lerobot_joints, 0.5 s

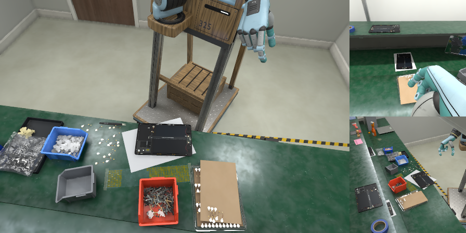R joints -69 2 1 126 110 -23 -41, 457 429 415, -4 56 -83, 100 7 -1, 46, tips 15 4 123, 15 87 121, 6 44 74, -10 40 66, -22 39 60. Torso joints 591. Camera 1018 480 765, -51 -30 -80, -56 83 4
{"j1.pos": -69.5, "j2.pos": 1.7, "j3.pos": 1.3, "j4.pos": 126.1, "j5.pos": 109.5, "j6.pos": -23.4, "j7.pos": -41.4, "grip.pos": 48, "thumb_x.pos": 15.4, "thumb_y.pos": 3.7, "thumb_z.pos": 123.1, "index_x.pos": 15.2, "index_y.pos": 86.6, "index_z.pos": 121.4, "middle_x.pos": 5.9, "middle_y.pos": 43.7, "middle_z.pos": 74.4, "ring_x.pos": -10.0, "ring_y.pos": 39.9, "ring_z.pos": 66.0, "little_x.pos": -21.6, "little_y.pos": 39.1, "little_z.pos": 59.7, "t1.pos": 591.3}

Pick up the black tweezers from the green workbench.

{"j1.pos": -59.3, "j2.pos": -0.2, "j3.pos": -6.7, "j4.pos": 136.4, "j5.pos": 88.5, "j6.pos": -9.2, "j7.pos": -40.9, "grip.pos": 19, "thumb_x.pos": 16.3, "thumb_y.pos": 24.0, "thumb_z.pos": 106.2, "index_x.pos": 17.0, "index_y.pos": 66.9, "index_z.pos": 107.4, "middle_x.pos": 5.9, "middle_y.pos": 43.7, "middle_z.pos": 74.3, "ring_x.pos": -10.0, "ring_y.pos": 40.0, "ring_z.pos": 65.9, "little_x.pos": -21.6, "little_y.pos": 39.3, "little_z.pos": 59.9, "t1.pos": 591.3}
